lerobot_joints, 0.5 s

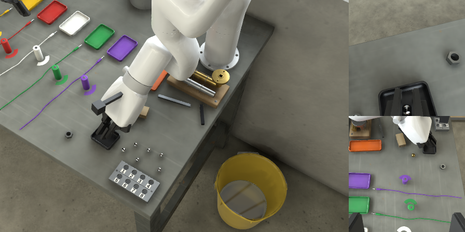R joints 35 -22 -3 138 39 48 -83, 384 -30 285, 3 59 -81, 100 2 5, 89. L joints -6 25 21 162 7 -51 -11, 481 230 44, 68 -16 -72, -23 -97 0, 11. Camera 857 667 1079, -43 -26 -86, -57 82 3
{"right_j1.pos": 35.2, "right_j2.pos": -21.6, "right_j3.pos": -3.4, "right_j4.pos": 138.3, "right_j5.pos": 38.6, "right_j6.pos": 48.0, "right_j7.pos": -82.6, "right_grip.pos": 100, "left_j1.pos": -6.1, "left_j2.pos": 24.8, "left_j3.pos": 20.9, "left_j4.pos": 162.5, "left_j5.pos": 7.4, "left_j6.pos": -50.7, "left_j7.pos": -11.1, "left_grip.pos": 12}

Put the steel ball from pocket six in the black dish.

{"right_j1.pos": 35.2, "right_j2.pos": -21.6, "right_j3.pos": -3.4, "right_j4.pos": 138.2, "right_j5.pos": 38.6, "right_j6.pos": 48.0, "right_j7.pos": -82.7, "right_grip.pos": 100, "left_j1.pos": -5.6, "left_j2.pos": 26.8, "left_j3.pos": 20.5, "left_j4.pos": 161.7, "left_j5.pos": 7.5, "left_j6.pos": -52.0, "left_j7.pos": -11.5, "left_grip.pos": 0}
